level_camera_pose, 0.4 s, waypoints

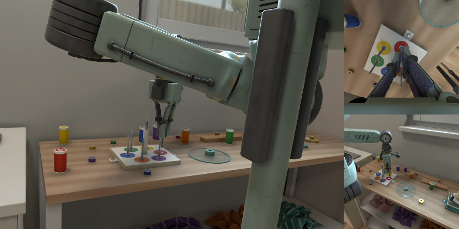R -13 200 786, 0 100 0, 84 0 -54, 3. Base. Camera 280, 2 18 98, 100 -9 0
R497550447500600500584500446003 B500500500

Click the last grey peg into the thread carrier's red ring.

R496552445500600500585500447000 B499499500
